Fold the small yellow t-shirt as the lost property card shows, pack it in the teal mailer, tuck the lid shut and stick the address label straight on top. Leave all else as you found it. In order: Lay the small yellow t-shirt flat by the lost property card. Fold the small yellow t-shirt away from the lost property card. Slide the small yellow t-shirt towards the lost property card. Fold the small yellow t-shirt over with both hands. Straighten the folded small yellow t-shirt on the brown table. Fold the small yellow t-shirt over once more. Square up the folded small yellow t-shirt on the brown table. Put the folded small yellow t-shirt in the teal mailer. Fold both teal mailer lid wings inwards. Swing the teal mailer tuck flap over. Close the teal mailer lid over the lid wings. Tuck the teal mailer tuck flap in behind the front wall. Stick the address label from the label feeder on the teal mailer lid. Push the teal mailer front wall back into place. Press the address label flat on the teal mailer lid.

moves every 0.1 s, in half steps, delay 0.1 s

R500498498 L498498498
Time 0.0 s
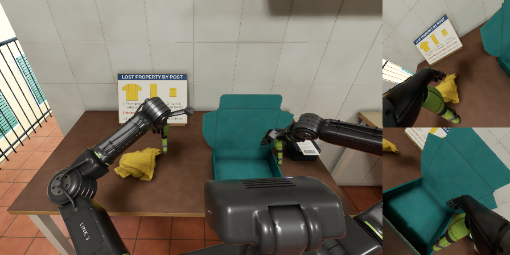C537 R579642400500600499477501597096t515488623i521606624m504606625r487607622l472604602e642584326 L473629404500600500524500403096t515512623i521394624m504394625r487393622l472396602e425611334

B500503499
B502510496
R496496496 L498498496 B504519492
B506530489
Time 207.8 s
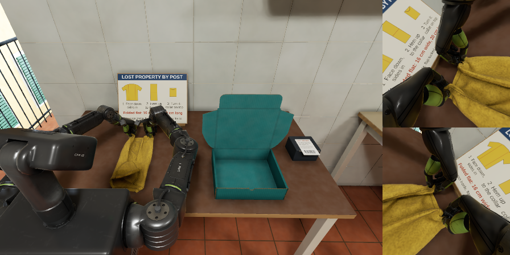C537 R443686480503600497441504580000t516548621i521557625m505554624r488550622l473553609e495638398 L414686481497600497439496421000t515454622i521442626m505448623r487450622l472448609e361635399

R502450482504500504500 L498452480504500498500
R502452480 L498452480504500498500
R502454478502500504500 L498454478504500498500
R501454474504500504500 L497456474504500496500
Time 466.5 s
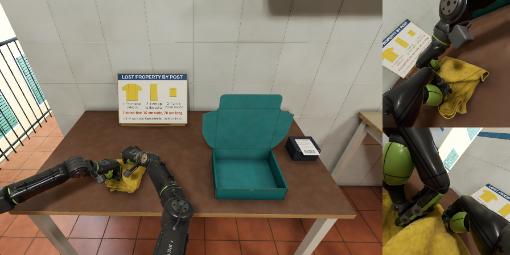C537 R421688431464588531433452557000t514549622i521552626m503548625r487547622l472549609e490650337 L416687405506599509446511417000t513451621i521451625m503449625r487453622l473451609e339645335

hold
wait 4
R502502498
hold
R500504496
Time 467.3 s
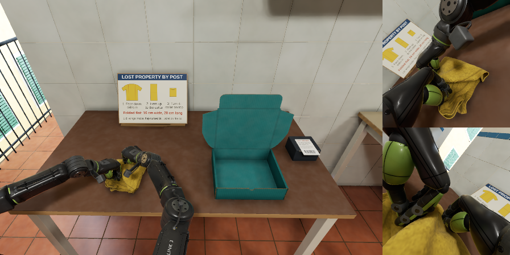C537 R421688431464588531433452557000t514549622i521552626m503548625r487547622l472549609e490650337 L416688405506599509446511417000t513451621i521451625m503449625r487453622l473451609e339645335

hold
R502504498
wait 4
R500506498
L500500496
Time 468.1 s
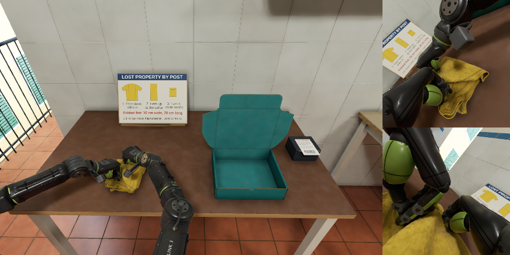C537 R421689431464588531433452557000t514549622i521552626m503548625r487547622l472549609e490650337 L416688405506599509446511417000t513451621i521451625m503449625r487453622l473451609e339645335

R502504496 L501500492
L501500490
L501500490498500502500
L499500490
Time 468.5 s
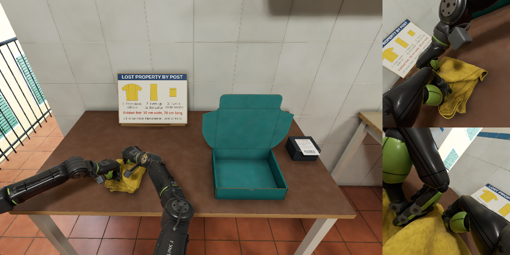C537 R421689431464588531433452557000t514549622i521552626m503548625r487547622l472549609e490651337 L416688404506599509446511417000t513451621i521451625m503449625r487453622l473451609e338645335

L501498490500500500500
L499500490
L501500490
L501500490
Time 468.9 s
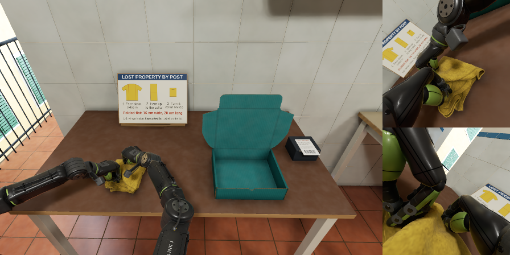C537 R421689431464588531433452557000t514549622i521552626m503548625r487547622l472549609e490651337 L416688402505599509446510417000t513451621i521451625m503449625r487453622l473451609e338645335

L501500490
L501500490
hold
L500500496
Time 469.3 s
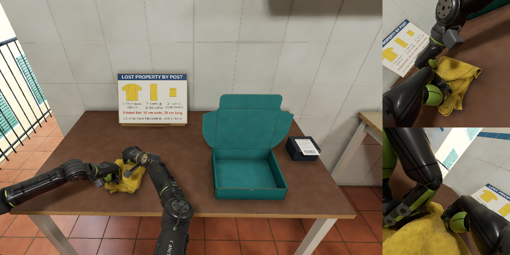C537 R421689431464588531433452557000t514549622i521552626m503548625r487547622l472549609e490651337 L416688401505599509446510417000t513451621i521451625m503449625r487453622l473451609e337645334

hold
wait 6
L500488498
L500474498
L496460500502500498500
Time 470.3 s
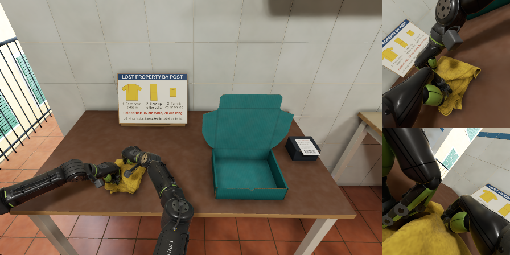C537 R421689431464588531433452557000t514549622i521552626m503548625r487547622l472549609e490651337 L416687400505599508446510417000t513451621i521451625m503449625r487453622l473451609e337645334

L491454505
L483452512506502495500
L480456518508504495500
L480468516508504495500
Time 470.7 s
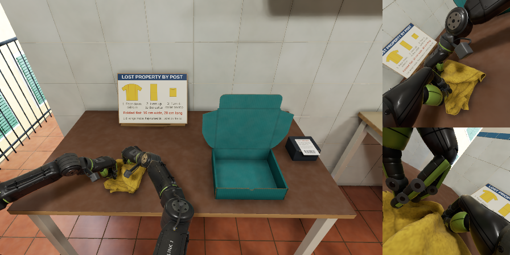C537 R421689431464588531433452557000t514549622i521552626m503548625r487547622l472549609e490651337 L414679402507599510446513417000t513451621i521451625m503449625r487453622l473451609e335642334

L485480514r500496500l500496500
L493490507502502500500
Lt508471481i497520489m502511494
Lt506478486i499516492m501508496
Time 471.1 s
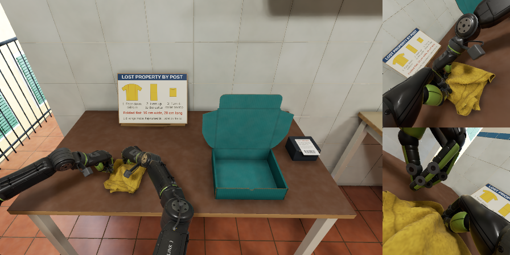C537 R421689431464588531433452557000t514549622i521552626m503548625r487547622l472549609e490651337 L411674405509599514444517419000t513451621i521451625m503449625r487451622l473449609e333640333

Lt504485491i499511495m499506497
Lt502493495i500507497m497504498
Lt502501500i502503500m499501500
Lt500507502i499498501m500500501
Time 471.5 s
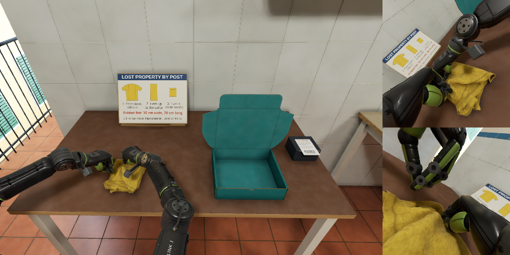C537 R421689431464588531433452557000t514549622i521552626m503548625r487547622l472549609e490651337 L411674405509599514444517419000t513451620i523452625m503449625r487449622l473447609e333640333

L502500498t500506501i500498501
hold
hold
L502498500t501494498i499505498m501502498
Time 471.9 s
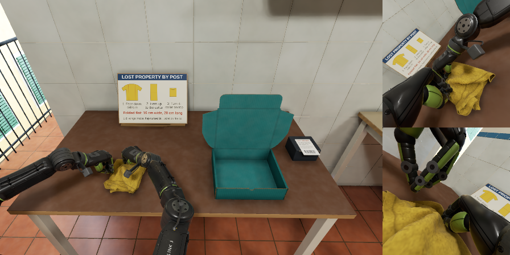C537 R421689431464588531433452557000t514549622i521552626m503548625r487547622l472549609e490651337 L411674405509599514444517419000t513457621i523449626m503449626r487449622l473447609e333640333

Lt504477490i497514494m501507496
L502498502t506464479i497521488m501511493
L503502510t505472484i497516492m501509495
L506508517t503487493i498508496m502506497
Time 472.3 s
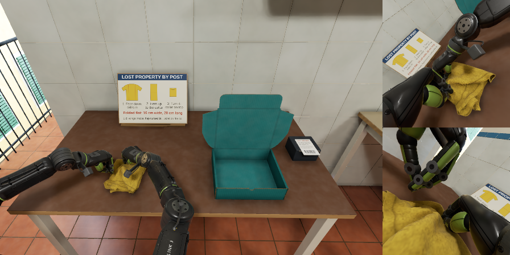C537 R421689431464588531433452557000t514549622i521552626m503548625r487547622l472549609e490651337 L411674405509599514444517419000t514452620i524453624m503450625r487449622l473447609e333640333

L507514523500498498500t503498500i502503499m502503499
L506518521t501506504i502499500m502501500
L506522515502498500500t499514506i499493502m501498501e513506505
L505524509t498514506
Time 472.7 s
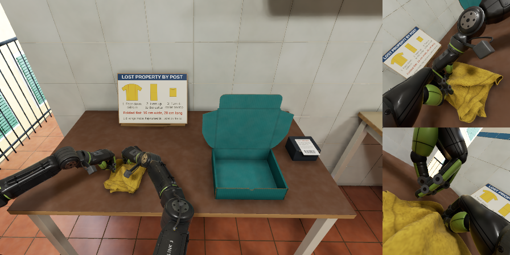C537 R421689431464588531433452557000t514549622i521552626m503548625r487547622l472549609e490651337 L412677410510599513445517418000t514445617i524455623m503451625r487449622l473447609e336642335

L505526506
L504526502t498513505i501496502
L502520500i501498501r500502500l500501500
L502510500t501498499i499506498m501504498r500504500l500504500
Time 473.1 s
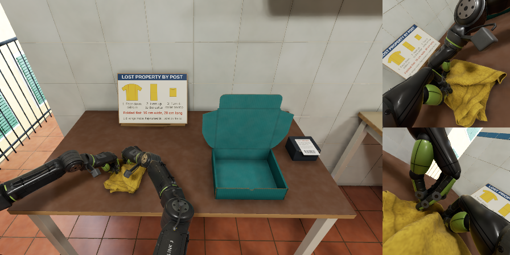C537 R421689431464588531433452557000t514549622i521552626m503548625r487547622l472549609e490651337 L413683412510598514445517418000t514446618i523452624m503450625r487449622l473447609e338644335

Lt503484490i497515493m501508495
L500500498t505476483i496519489m502511493
Lm502510494
L500498498i500519489
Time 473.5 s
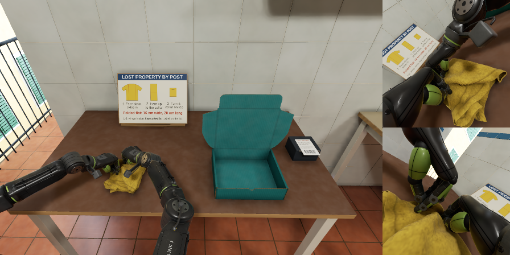C537 R421689431464588531433452557000t514549622i521552626m503548625r487547622l472549609e490651337 L414685412510598514445517418000t512444617i520454623m502451624r487453622l472451609e338645335

Lt507478485i499516491
hold
L500500498t506478486i498515492
L500504498
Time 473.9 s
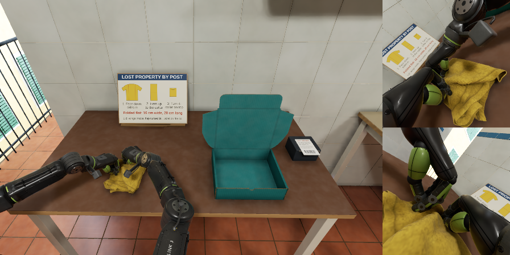C537 R421689431464588531433452557000t514549622i521552626m503548625r487547622l472549609e490651337 L413685412510598514445517418000t514443617i521457622m505450625r487453622l473451609e338645335

L500506498t506478485
L500506500
L500506500
L502506498
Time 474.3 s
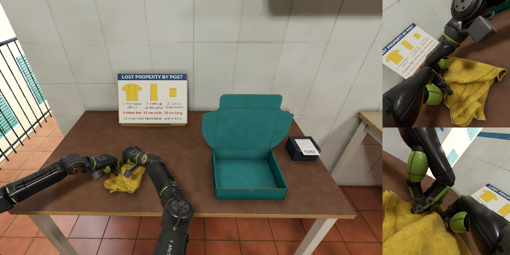C537 R421689431464588531433452557000t514549622i521552626m503548625r487547622l472549609e490651337 L413686412510598514445517418000t515443617i521457622m505450625r487453622l473451609e338646335

L502508498
L500508498
L500508498
L500506498
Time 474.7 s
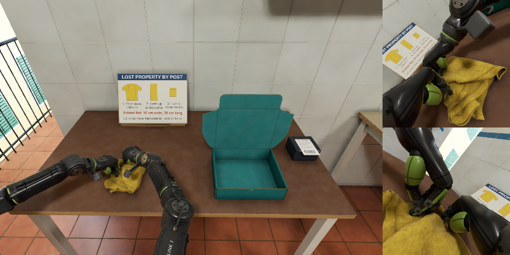C537 R421689431464588531433452557000t514549622i521552626m503548625r487547622l472549609e490651337 L413688412510598515445518418000t515443617i521457622m505450625r487453622l473451609e338646335

L500498498
R500506498 Lm500511494
hold
hold
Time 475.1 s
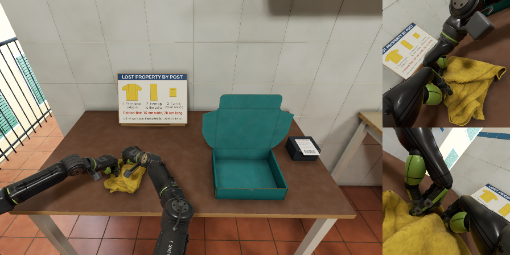C537 R421689431464588531434452557000t514549622i521552626m503548625r487547622l472549609e490651337 L413688412510598515445518418000t515443617i521457622m505450625r487453622l473451609e338646335

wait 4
R502504496 L502500496
R501504490 L501500492
R500504484 L500502486
R500506480 L500502482
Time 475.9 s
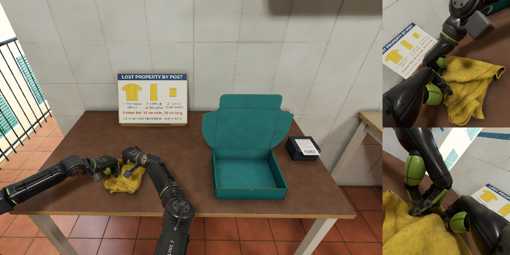C537 R421689430464588531434452557000t514549622i521552626m503548625r487547622l472549609e491651337 L413688411510598515445518418000t515443617i521457622m506450625r487453622l473451609e338647334

R499506476 L502502478
R499506474 L499504474
R499508472 L499504472
R499508472 L499504472
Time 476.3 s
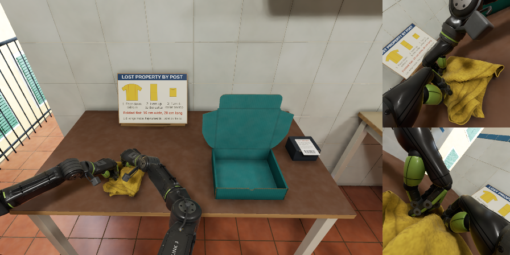C537 R421689426464588531434452557000t514549621i521552626m503548625r487547622l472549609e496650336 L413688406510598515445518418000t515443617i521457622m506450625r487453622l473451609e335647333

R499508470 L501506472
R499510470 L501506472
R499510472 L501506472
R499512472 L499506472
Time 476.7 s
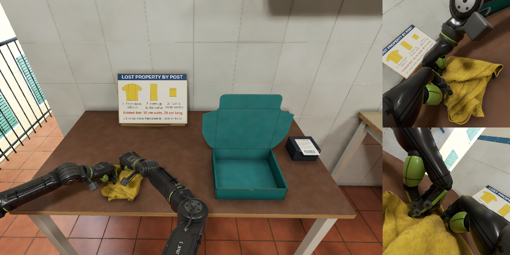C537 R421689422464588532434452557000t514549621i521552626m503548625r487547622l472549609e501648335 L413688402510598515445518418000t515443617i521457622m506450625r487453622l473451609e332648331

R499512470 L499506474
R499512470 L499508472
R499512470 L499508472
R499514470 L499508472
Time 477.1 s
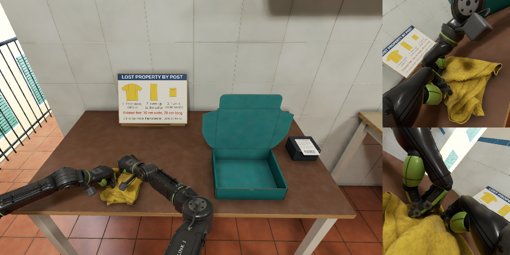C537 R421689417464587532434452557000t514549621i521552626m503548625r487547622l472549609e506645335 L413688396510598515445518418000t515443617i521457622m506450625r487453622l473451609e330649330

R499514470 L499508470
R499514470 L501508470
R498514468 L501508472
R500516468 L499508472
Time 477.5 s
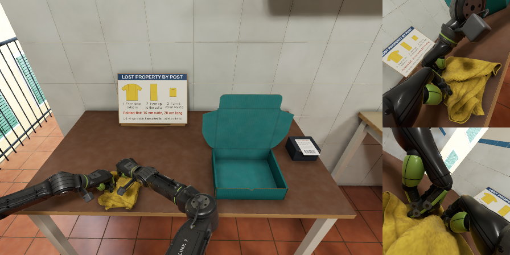C537 R420689411464587532434452557000t514549621i521552626m503548625r487547622l472549609e509641334 L413688390510598516445518418000t515443617i521457622m506450624r487453622l473451609e328650328

R501516470 L499508470
R499516470i497474486 L499508470
R501516470 L499508470
R501516470 L499508472
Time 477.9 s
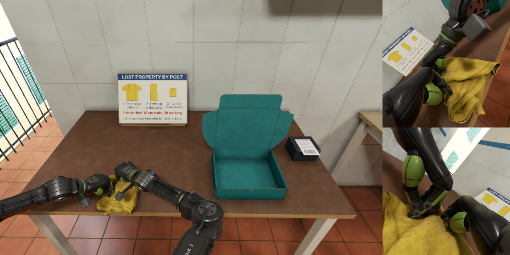C537 R420689405463587532434451557000t514549621i522552626m503548625r487547622l472549609e513645332 L413688385510598516445518418000t515443617i521457622m506450624r487453622l473451609e326651327

R501516470t507534477 L499508472
R501516470 L501508470
R501518472 L499508472
R501516474 L499508474
